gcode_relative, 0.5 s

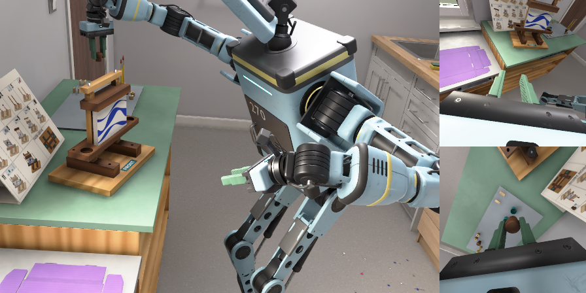R 518 -526 305, -1 0 -100, 92 38 0, 28. L 390 313 249, 43 -75 -49, -87 -50 0, 32. Base. Camera 830 1068 765, -42 -79 -45, -90 43 8

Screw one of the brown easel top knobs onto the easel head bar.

T1 G91 G1 X44.8 Y66.3 Z57.7 A0.0 B-0.3 C20.6 S0.0
